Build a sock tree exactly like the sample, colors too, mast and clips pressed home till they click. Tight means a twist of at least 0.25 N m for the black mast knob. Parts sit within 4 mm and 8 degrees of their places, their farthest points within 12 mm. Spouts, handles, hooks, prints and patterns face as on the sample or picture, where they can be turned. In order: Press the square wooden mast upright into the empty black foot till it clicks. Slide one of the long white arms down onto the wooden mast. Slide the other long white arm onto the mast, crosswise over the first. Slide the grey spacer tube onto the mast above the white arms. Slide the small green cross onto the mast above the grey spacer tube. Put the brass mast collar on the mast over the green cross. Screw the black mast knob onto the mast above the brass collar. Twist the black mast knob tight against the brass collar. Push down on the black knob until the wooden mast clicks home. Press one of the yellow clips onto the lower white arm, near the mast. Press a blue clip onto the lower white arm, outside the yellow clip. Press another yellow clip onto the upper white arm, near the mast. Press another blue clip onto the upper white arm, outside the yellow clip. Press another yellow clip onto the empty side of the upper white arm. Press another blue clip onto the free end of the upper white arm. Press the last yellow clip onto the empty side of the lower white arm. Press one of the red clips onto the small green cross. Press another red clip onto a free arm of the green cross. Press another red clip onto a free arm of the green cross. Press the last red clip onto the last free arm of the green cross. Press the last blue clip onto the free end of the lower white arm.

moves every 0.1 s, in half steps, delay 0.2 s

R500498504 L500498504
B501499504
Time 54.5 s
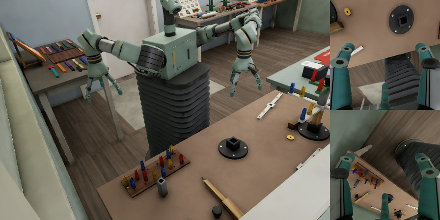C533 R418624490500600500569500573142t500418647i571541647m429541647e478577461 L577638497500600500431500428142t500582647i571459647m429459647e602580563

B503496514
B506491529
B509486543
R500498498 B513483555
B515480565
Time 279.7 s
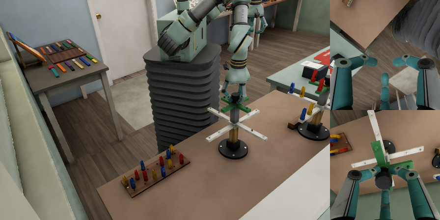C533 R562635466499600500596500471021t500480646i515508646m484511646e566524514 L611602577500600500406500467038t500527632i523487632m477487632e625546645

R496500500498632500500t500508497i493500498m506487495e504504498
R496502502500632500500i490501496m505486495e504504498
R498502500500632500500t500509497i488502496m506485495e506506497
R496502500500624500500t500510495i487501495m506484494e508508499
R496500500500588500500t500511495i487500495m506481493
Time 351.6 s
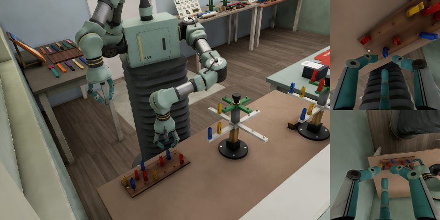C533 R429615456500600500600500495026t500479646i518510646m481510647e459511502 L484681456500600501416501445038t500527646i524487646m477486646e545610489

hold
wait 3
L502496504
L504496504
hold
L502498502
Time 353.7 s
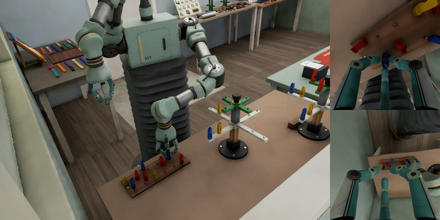C533 R429615456500600500600500495026t500479646i518510646m481510647e459511502 L485692456500600500416500446024t500520646i517490647m483490647e543616491

Lt500496500i496502500m504502500
Lt500496500i496502500m504502500
Lt500496500i495502500m504503500
Lt500498499i496502498m504502498
Lt500492495i488507492m512507492
Lt500486492i481511487m519511487
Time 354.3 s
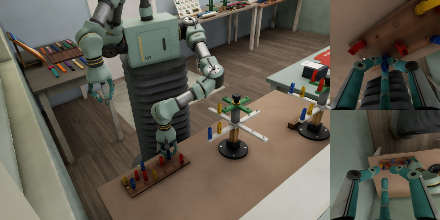C533 R429615456500600500600500495026t500479646i518510646m481510647e459511502 L484694456500600499416500446013t500514647i513493647m488493647e543617491

Lt500484491i479512486m521511486
Li480511487m520510487
hold
Li480510487
Lt500486493
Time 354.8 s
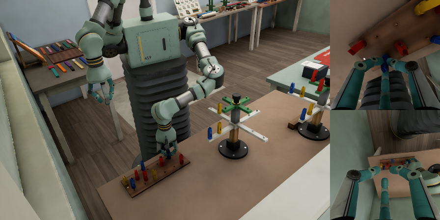C533 R429615456500600500600500495026t500479646i518510646m481510647e459511502 L485694456500600499416500446008t500512645i511494646m489495646e543617491

L500494502
L502476504
L505454506500496500500
L518434514500482500500
L535424524500464500500
L559420542500444500500
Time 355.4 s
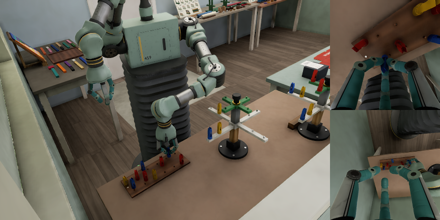C533 R429615456500600500600500495026t500479646i518510646m481510647e459511502 L485689456500600500417500445008t500512645i511494646m489495646e544616491

L579416556500432502500e599476525
L596420568502422502500e613482538
L607422575502418500500m520509487e618484549
L613426578502416500500e615484557
L616428580502416500500e618484569
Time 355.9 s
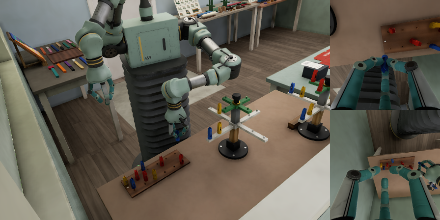C533 R429615456500600500600500495026t500479646i518510646m481510647e459511502 L499673466499600499449499414008t500512645i511494646m489495646e561609494

L616432582502416500500e611486576
L614432582502416500500
L614434580502416498500
L609436578502418500500
L598446569502426500500
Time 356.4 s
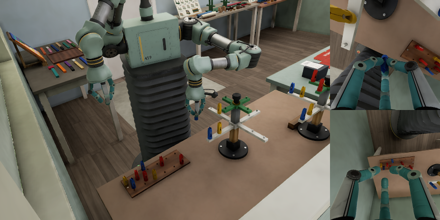C533 R429615456500600500600500495026t500479646i518510646m481510647e459511502 L524658483499600499509499400008t500512645i511494646m490495646e586606510

L581460559502440500500
L553484540502460498500i479510487m521508487
L527504521
L507512507
L500508502500498500500
